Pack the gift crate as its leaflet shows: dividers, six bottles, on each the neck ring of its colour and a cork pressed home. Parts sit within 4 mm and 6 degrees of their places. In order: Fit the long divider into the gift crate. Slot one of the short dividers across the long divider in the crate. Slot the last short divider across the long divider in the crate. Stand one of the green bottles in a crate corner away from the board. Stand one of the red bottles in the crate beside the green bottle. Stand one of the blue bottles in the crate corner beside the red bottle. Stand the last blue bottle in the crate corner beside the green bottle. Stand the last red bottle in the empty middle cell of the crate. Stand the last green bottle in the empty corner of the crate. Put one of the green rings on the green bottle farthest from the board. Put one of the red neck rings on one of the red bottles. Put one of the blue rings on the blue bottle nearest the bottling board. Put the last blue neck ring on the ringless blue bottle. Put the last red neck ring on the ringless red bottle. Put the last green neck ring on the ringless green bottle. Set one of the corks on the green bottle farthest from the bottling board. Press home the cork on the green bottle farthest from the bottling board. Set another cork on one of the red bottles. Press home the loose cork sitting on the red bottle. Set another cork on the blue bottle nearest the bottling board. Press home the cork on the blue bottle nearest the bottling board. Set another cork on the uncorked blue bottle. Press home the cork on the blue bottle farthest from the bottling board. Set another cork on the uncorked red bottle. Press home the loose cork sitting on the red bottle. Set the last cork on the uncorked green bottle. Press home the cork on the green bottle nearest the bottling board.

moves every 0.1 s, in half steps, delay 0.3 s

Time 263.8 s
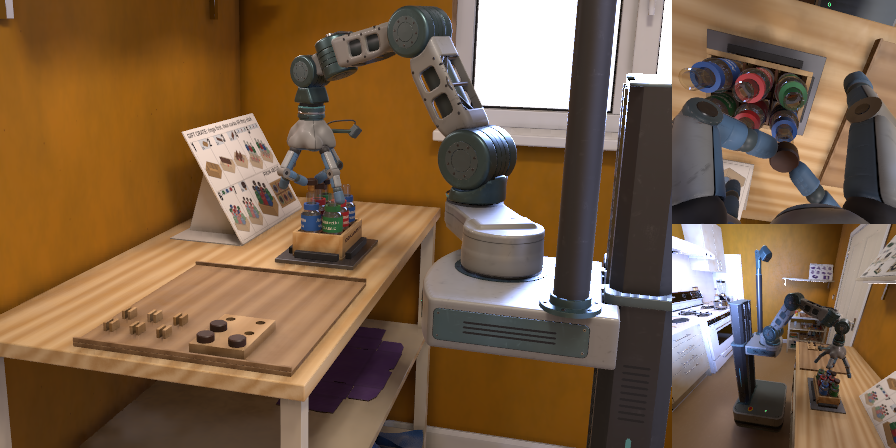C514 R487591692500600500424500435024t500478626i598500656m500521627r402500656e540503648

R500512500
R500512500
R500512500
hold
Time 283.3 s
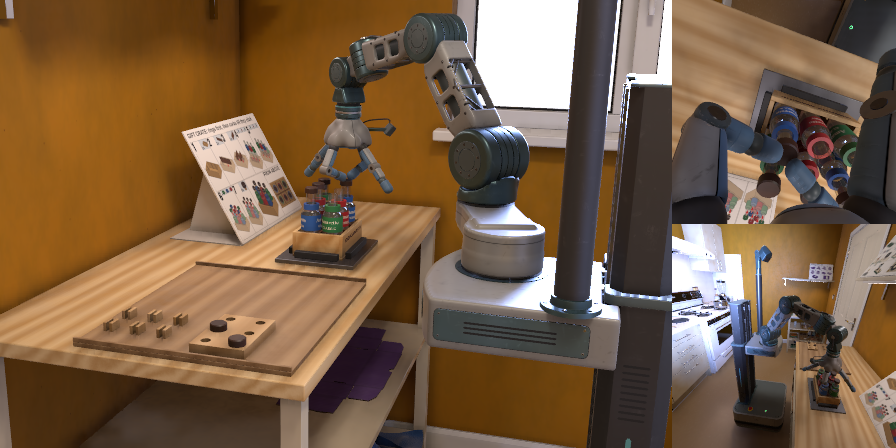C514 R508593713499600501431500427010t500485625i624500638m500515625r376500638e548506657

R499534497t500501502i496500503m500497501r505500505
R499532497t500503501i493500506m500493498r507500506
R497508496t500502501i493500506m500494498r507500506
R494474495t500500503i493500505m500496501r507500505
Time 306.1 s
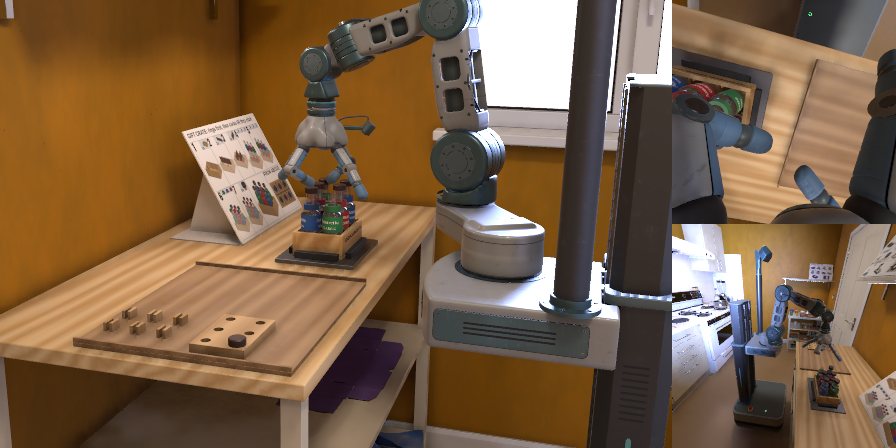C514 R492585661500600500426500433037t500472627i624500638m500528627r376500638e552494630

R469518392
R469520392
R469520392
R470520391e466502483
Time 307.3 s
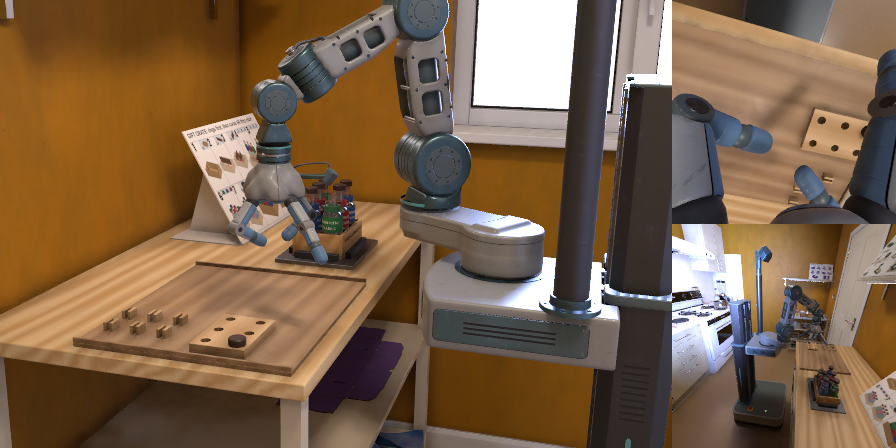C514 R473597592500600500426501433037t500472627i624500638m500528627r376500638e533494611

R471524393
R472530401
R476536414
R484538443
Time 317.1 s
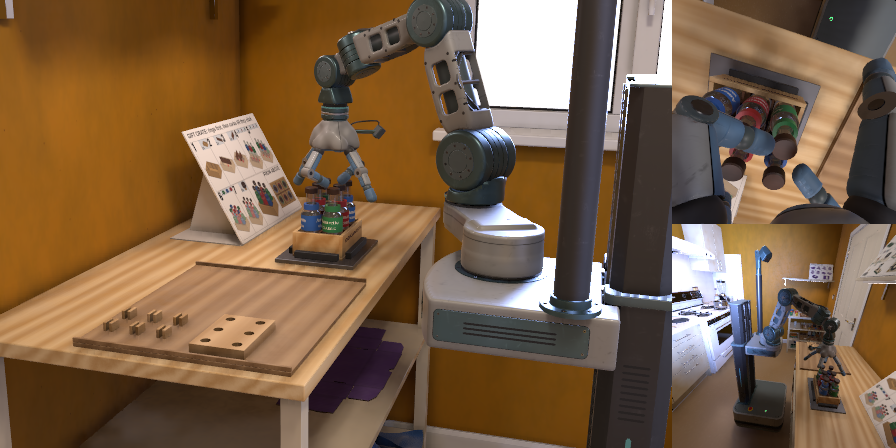C514 R500590689500600500429500430032t500475627i616500644m500525627r384500644e548498642

hold
Rt500505500m500495500
Rt500505500m500495500
Rt500504500m500495500
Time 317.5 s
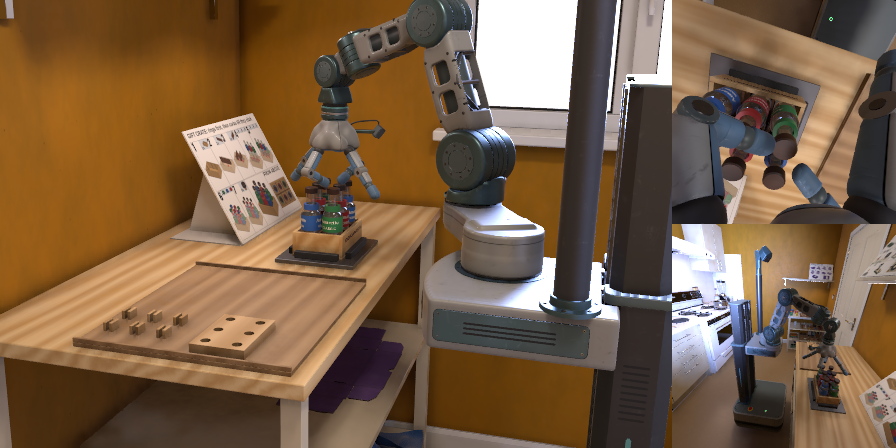C514 R500590689500600500429500430029t500476627i623500639m500524627r376500638e548498642

Rt500501499m500498499r501500501
Rt500504497i497500502m500494496r503500503
Rt500502499i499500500m500498499r501500501
R498504499t500504498i496500503m500495497r503500503
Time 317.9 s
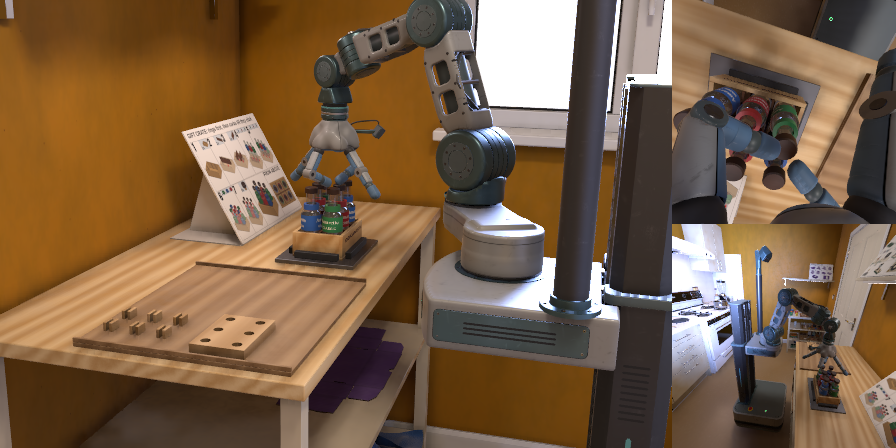C514 R500590689500600500429500430016t500483627i624500638m500518627r376500638e548498642

R498510499t500499502i502500498m500502503r498500498
R500516500i502500499r498500498
R500524500e499506511
R500526500i501500499
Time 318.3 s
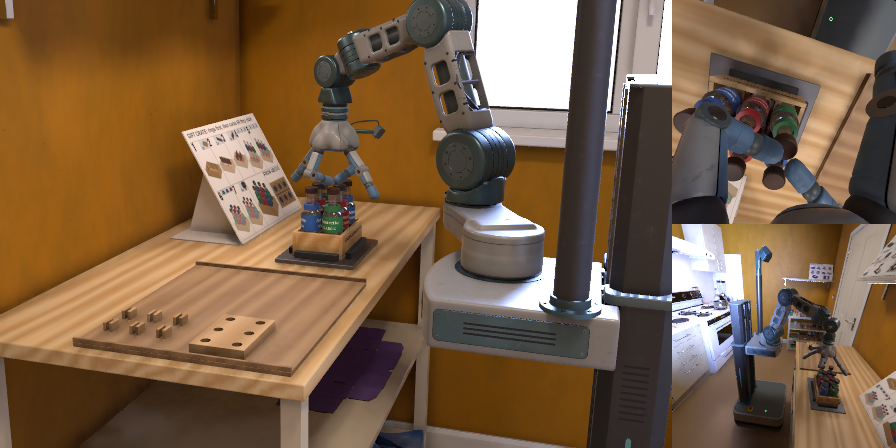C514 R500590689500600500429500430009t500486625i622500640m500514625r378500640e548498642

R500534500t500498503
R500536500m500503505
R501534498t500498504m500501504r501500501
R501534498t500500503i497500503m500498502r506500505
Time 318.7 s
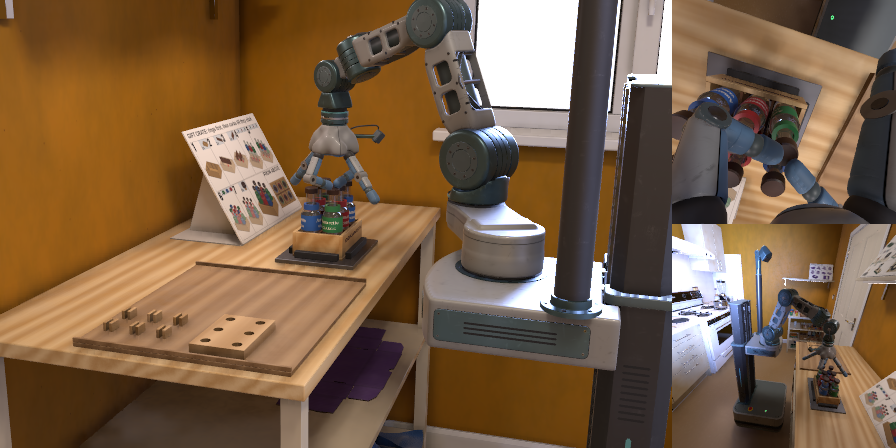C514 R500593689499600500429500430009t500486624i624500638m500514624r376500638e548499643

Rt500502501i494500506m500494499r507500506
R499512497t500502501i493500506m500493498r507500506
R497478496t500500503i492500506m500496501r507500505
R496466495t500498505i493500505m500500503r507500505
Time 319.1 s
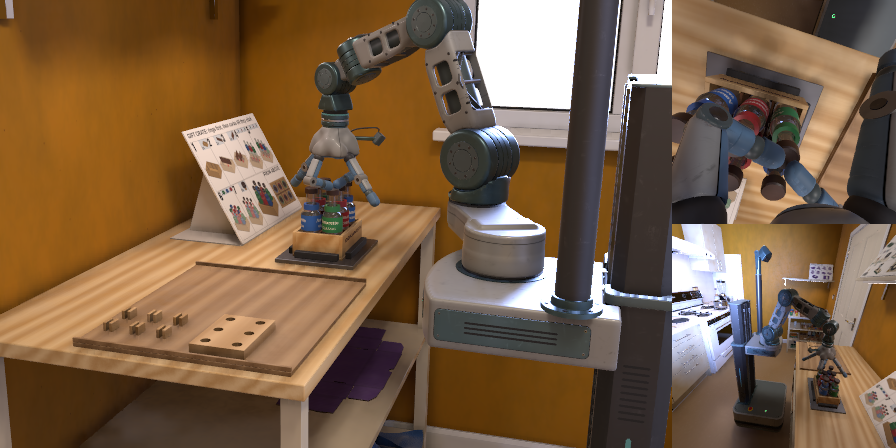C514 R500594689499600501429500430007t500488621i624500638m500514621r376500638e547499643

R499472497t500494506i507500494m500508507r492500493
R502492501i510500492r490500492
hold
Rm500503502
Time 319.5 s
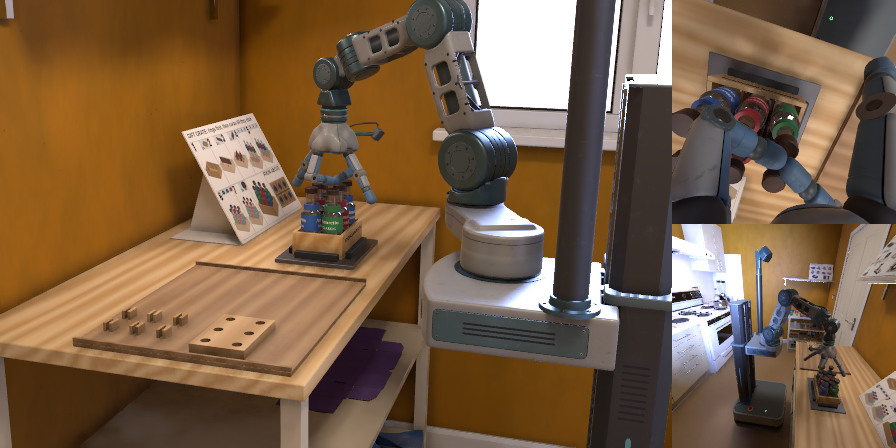C514 R499590688500600500429500430000t500490623i614500646m500508621r386500646e548498642

hold
R500494500t500490500m500510500r499500499
R500476500t500483501m500517501
R501454498m500515500
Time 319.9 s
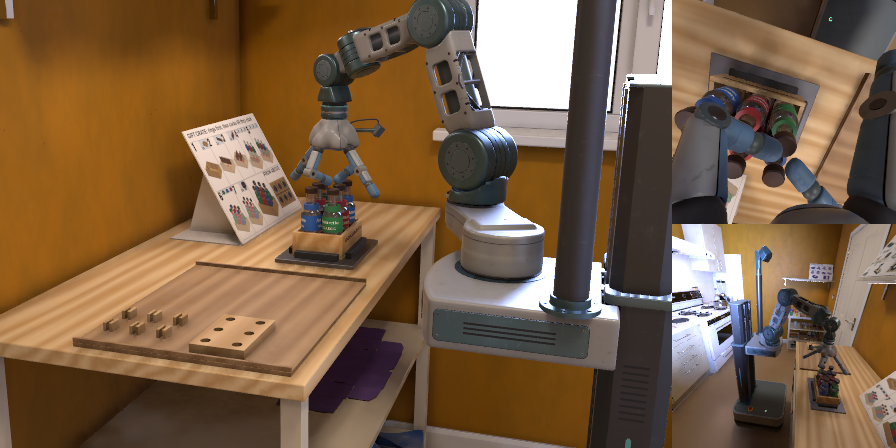C514 R500589689500600500429500430012t500484627i623500639m500515627r377500639e548498642

R501432498
R502418492
R506412476
R510416454
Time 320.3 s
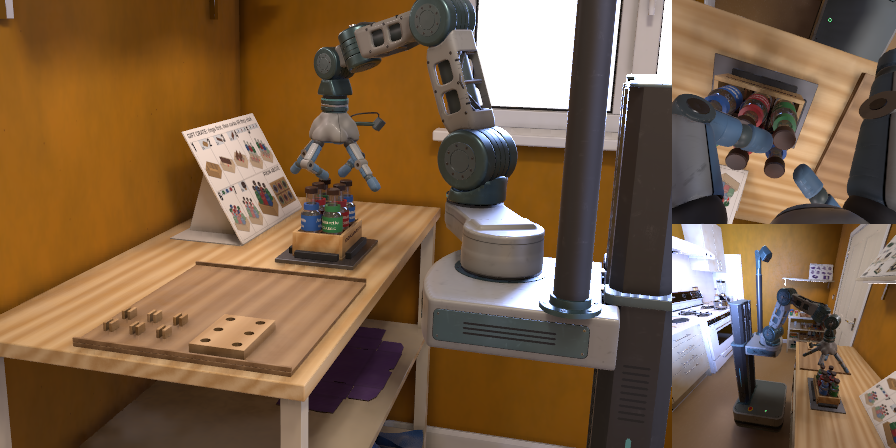C514 R500584689499600500429500430040t500470628i624500638m500529628r376500638e550497641

R515428431
R516444420
R518456420
R516466429
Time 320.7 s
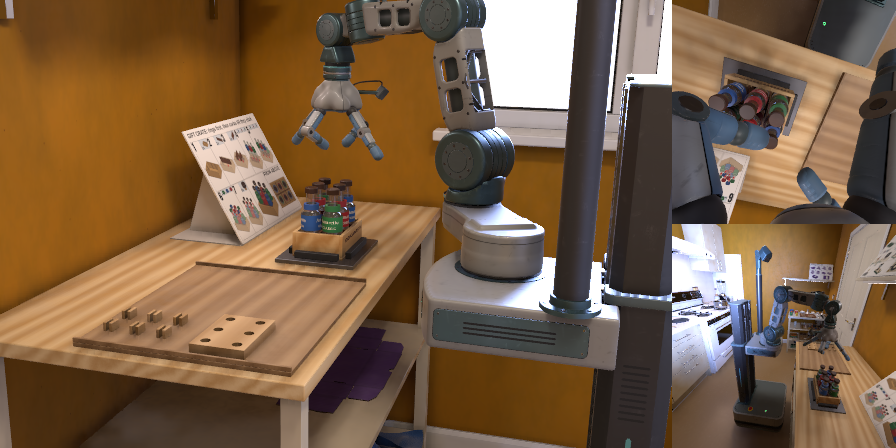C514 R501567684499600500429500430046t500468628i624500638m500533627r376500638e554495634

R511476447
R507486468
hold
hold
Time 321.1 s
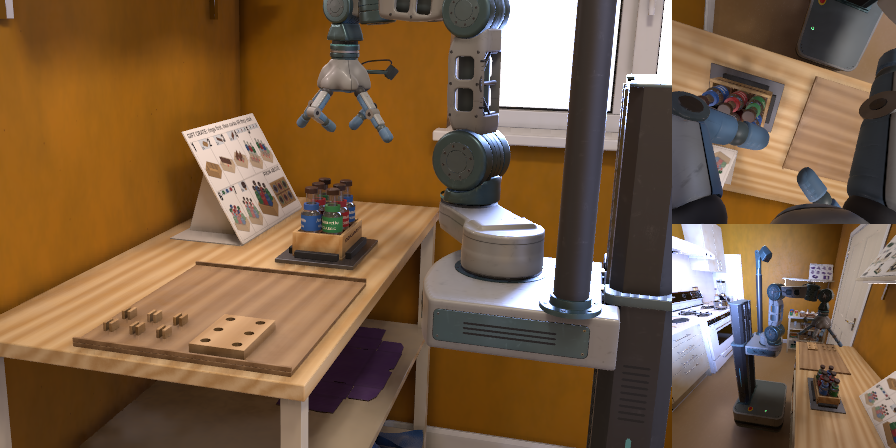C514 R504556668499600501429500430046t500468628i624500638m500533627r376500638e563493624

R498502499
hold
hold
hold
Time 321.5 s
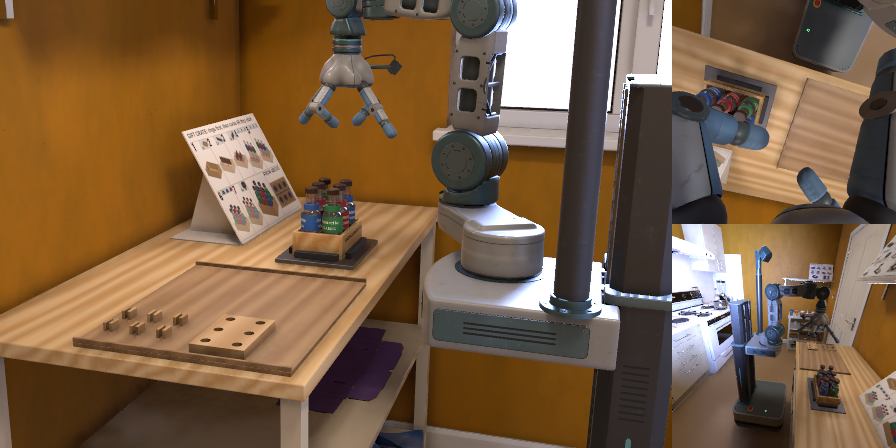C514 R505554664500600500429500430046t500468628i624500638m500533627r376500638e565493622

hold
hold
hold
hold
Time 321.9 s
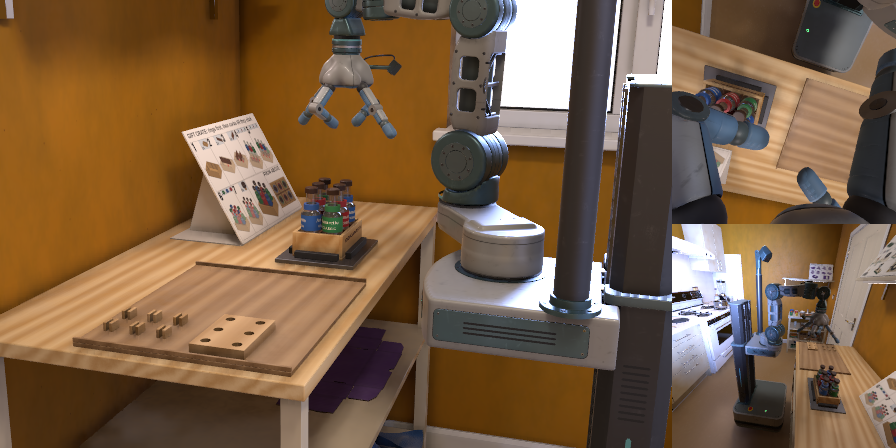C514 R505554663500600500429500430046t500468628i624500638m500533627r376500638e565493622

hold
hold
hold
hold
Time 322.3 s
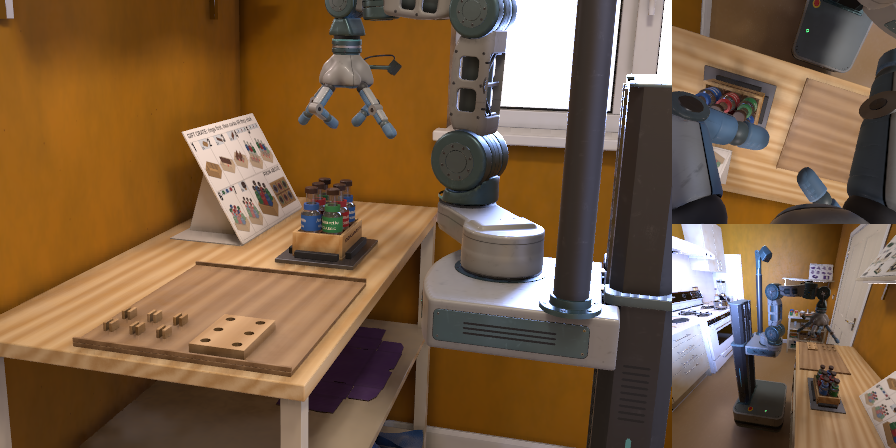C514 R505554663500600500429500430046t500468628i624500638m500533627r376500638e565493622

done
